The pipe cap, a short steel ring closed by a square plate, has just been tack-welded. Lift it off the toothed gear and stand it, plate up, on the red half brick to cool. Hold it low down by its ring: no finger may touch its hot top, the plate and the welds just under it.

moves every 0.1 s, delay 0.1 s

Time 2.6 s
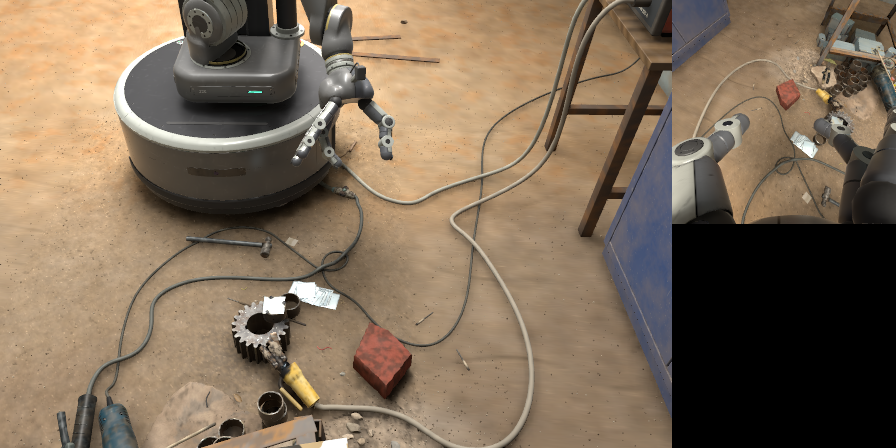C544 R512690491519564425405494470085t500441676i530625657m500550678r470625657e452563575

R469535478506512499500t500504500m500503500
R469535478505511499500t500501500m500503500
R469535478504510499500t500504500i500501499m500503500
R469535479504510499500m500502500r500501499
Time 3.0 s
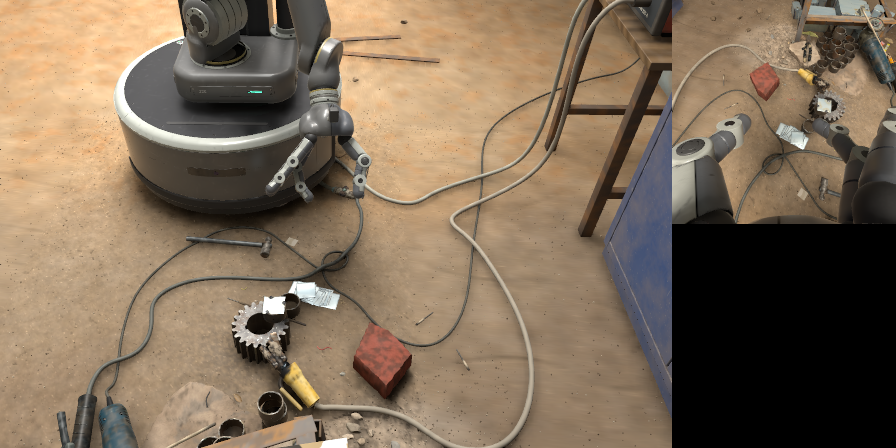C544 R498706481507570429401498487081t500444676i530624658m500548678r470624658e462568565

R470535479504509499500e520519470
R470535479503508499500
R470534480502507499500r500502498
R472533481501507499500
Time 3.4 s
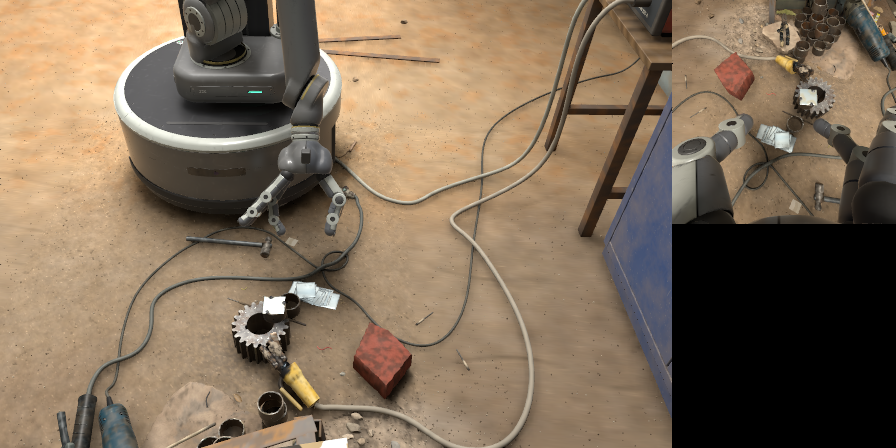C544 R485722471499574432400499501080t500447676i530623658m500550678r470623659e471577551

R476530482501506500500
R480524486500504500500
R485517490500502500500
R490512494500501500500
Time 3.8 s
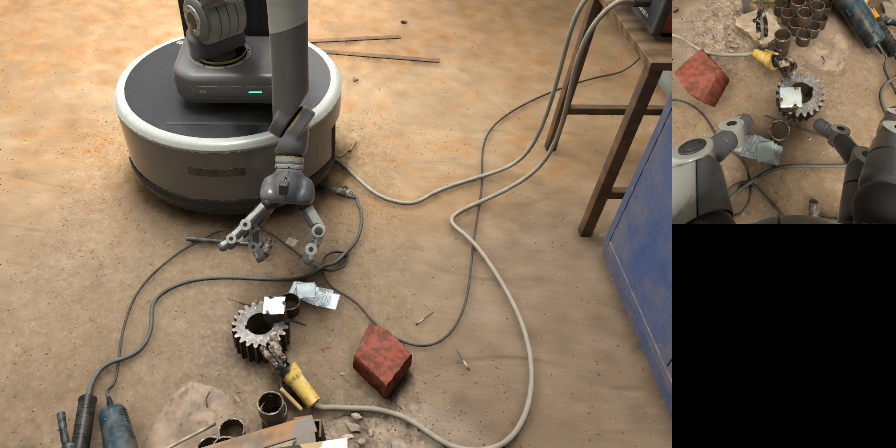C544 R474734464494574433400500509080t500447676i530623658m500550678r470623659e474586536

R494506496
hold
R500500500
hold
hold
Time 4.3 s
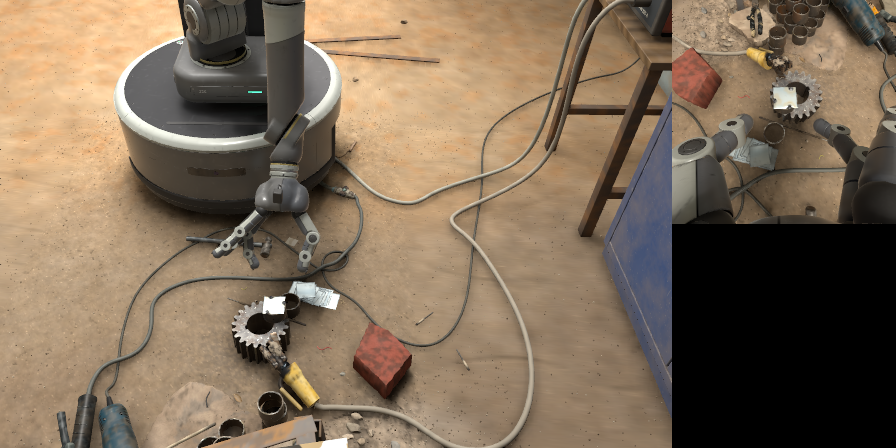C544 R472737463494574433400500509080t500447676i530623658m500550678r470623659e473589532

R500503496
R499507492
R497512488500501500500
R497516484
